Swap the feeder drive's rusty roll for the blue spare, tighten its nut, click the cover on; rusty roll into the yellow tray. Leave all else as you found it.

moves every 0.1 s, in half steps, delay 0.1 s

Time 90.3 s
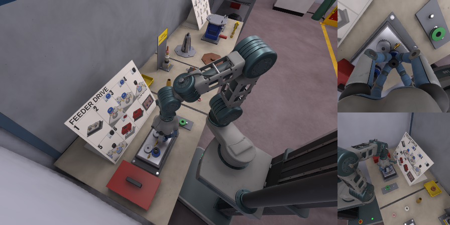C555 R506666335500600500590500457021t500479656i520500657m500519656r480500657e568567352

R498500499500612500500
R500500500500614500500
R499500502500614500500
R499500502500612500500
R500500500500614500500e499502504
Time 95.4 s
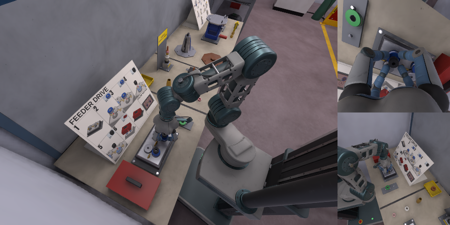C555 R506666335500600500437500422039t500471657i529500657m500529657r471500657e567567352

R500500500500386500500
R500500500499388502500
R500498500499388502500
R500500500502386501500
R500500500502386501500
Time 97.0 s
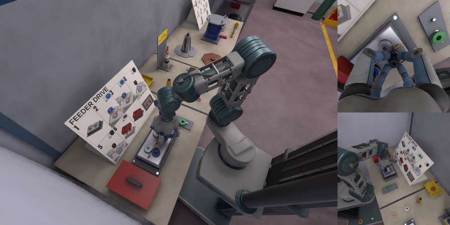C555 R506666335500600500595500470032t500475657i525500657m500526657r475500657e567567352

Rm500496500r505500500
Rt500504500i501500500m500496500r501500500
Rt500504499i492500497m500494498r508500497
Rt500514493i476500487m500478488r524500487
Rt500523486i463500476m500465477r537500475
R502500501500508500500t500526483i460500471m500462472r540500470
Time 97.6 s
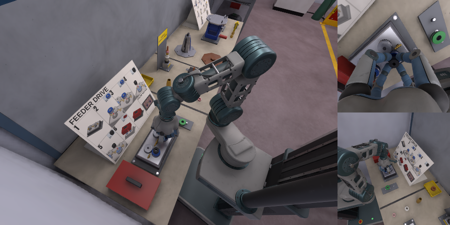C555 R506666335500600500595500469023t500480657i521500657m500521657r480500657e567567352

R502500501500544500500t500524484m500462473r539500471
R502500501500586500500t500524485i461500472r539500472
R501500498500610500500m500463474
R501500498500614500500
R501500498500612500500
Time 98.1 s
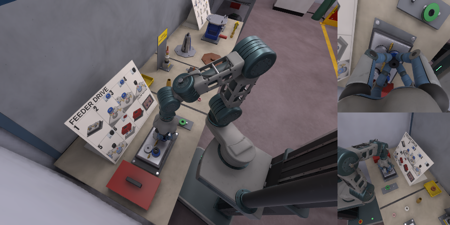C555 R506666335500600500560500420021t500481656i520500657m500521656r480500657e567567352

R501500498500612500500
R501500498500614500500
R501500498500614500500
R501500498500612500500e499502504
R501500498500612500500
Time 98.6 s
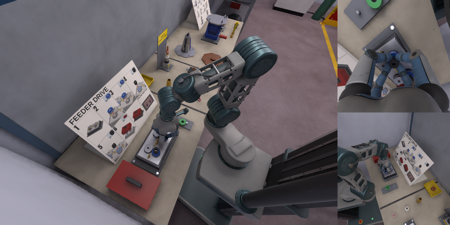C555 R506666335500600500453500412021t500481656i520500657m500521656r480500657e568567352

R501500498500614500500
R498500499500614500500
R498500499500612500500
R498500499500612500500
R498500499498614499500
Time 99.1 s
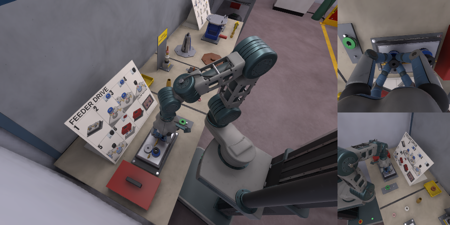C555 R506666335500600500400500493021t500481656i520500657m500521656r480500657e567567351

R498500499498614499500
R498500499500614500500
R498500499500614500500
R498500499500614500500
R498500499500612500500e499500502
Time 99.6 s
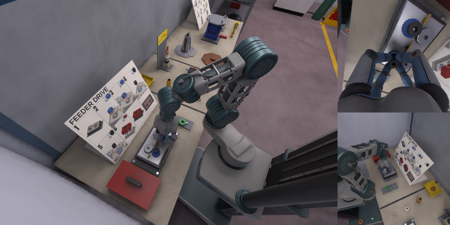C555 R506666335500600500435500576021t500481656i520500657m500521656r480500657e567567351

R500500500500612500500
R499500502499614502500
R500500500500614500500
R500500500500614500500
R500500500500612500500
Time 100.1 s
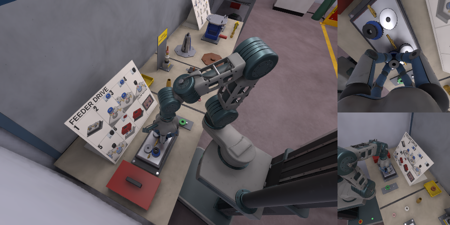C555 R506666335500600500531500595021t500481656i520500657m500521656r480500657e568567350

R500500500500606500500
R500500500500568500500
R500500500500526500500
hold
Rt500523486m500463473
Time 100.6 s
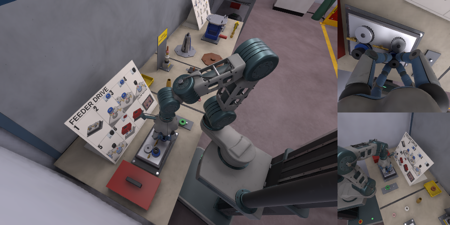C555 R506667335500600500580500560021t500481656i520500657m500521656r480500657e568567349

hold
Rt500512494i478500488m500479489r522500488
Rt500501500i499500500m500500501r499500500
R500500500499498502500t500498500i502500500m500502500r498500500
R500500500500496500500t500496500i504500500m500504500r496500500
R502500501500474500500t500494500i506500500m500506500r493500500
R500500500500434500500t500492501i507500500m500507500r492500500
R500498500500404500500t500495501i505500500m500504500r495500500
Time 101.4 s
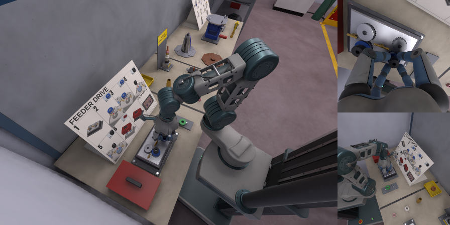C555 R506666335500600500564500577035t500474657i527500657m500527657r473500657e568567349

R500498500500390500500m500502500
R500500500500388500500
R500500500500388500500
R500500500500386500500
R500500500500386500500
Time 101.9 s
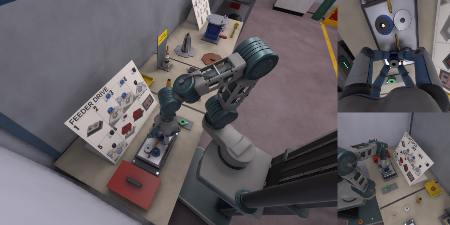C555 R506666335500600500480500598039t500471657i529500657m500529657r471500657e568567350

R500500500500386500500
R500500500501388498500
R500500500501388498500
R500500500500388500500
R500500500500386500500
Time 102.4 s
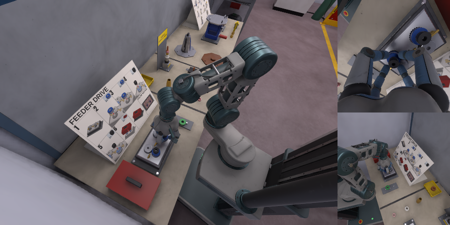C555 R506666335500600500403500524039t500471657i529500657m500529657r471500657e567567351

R500500500500386500500
R500500500500388500500
R500500500500388500500
R500500500500388500500
R500500500500386500500
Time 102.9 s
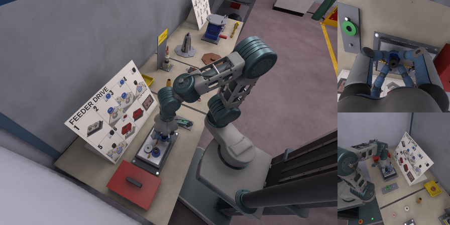C555 R506666335500600500423500437039t500471657i529500657m500529657r471500657e567567352

R500500500500386500500
R500500500500388500500
R500500500502388501500
R500498500502388501500
R500498500500386500500
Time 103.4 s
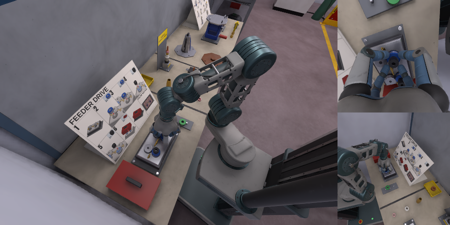C555 R506666335500600500524500403039t500471657i529500657m500529657r471500657e567567352

R500500500500386500500
R500500500500388500500
R500500500500388500500
R500500500500412500500
R502500501500454500500
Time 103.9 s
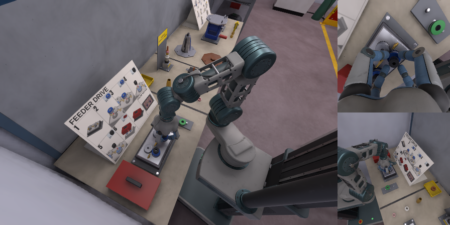C555 R506666335500600500591500459039t500471657i529500657m500529657r471500657e567567352

hold
hold
hold
Rt500504500i496500500m500496500r505500500
hold
Rt500504500i496500500
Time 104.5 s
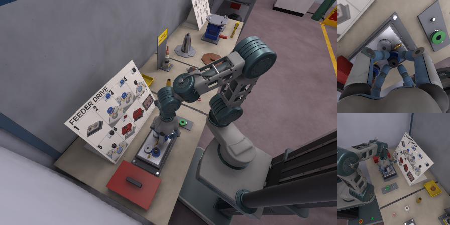C555 R506666335500600500595500470036t500473657i528500657m500528657r473500657e567567352

Rt500504500i496500500m500496500r505500500
Rt500504500i496500500m500496500r505500500
Rt500504500i496500500m500496500r505500500
Rt500499500i495500500m500496500r505500500
R500500500t500499500i501500500m500496500r499500500
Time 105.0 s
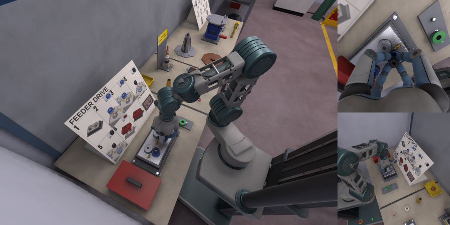C555 R506666335500600500595500469026t500477658i523500658m500522657r479500658e567567352

Rt500505498i493500497m500494498r508500497
Rt500517492i477500488m500479488r524500487
Rt500526485i464500476m500466476r537500475
Rt500527484i461500472m500462472r540500471
R500500500499524502500t500521488i468500479m500469479r533500478
R500500500499568502500t500518491i472500483m500473483r529500482
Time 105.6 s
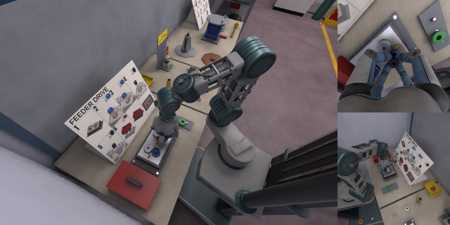C555 R506666335500600500595500468021t500480656i520500657m500519656r481500657e567567352

R500500500500602500500t500519490i470500482m500471482r531500481
R500500500501614498500t500522487i467500478m500468478r534500476
R500500500500616500500t500525486i463500475m500464475r538500473
R500500500500614500500t500526485i462500473m500463473r539500471
R502500501500614500500
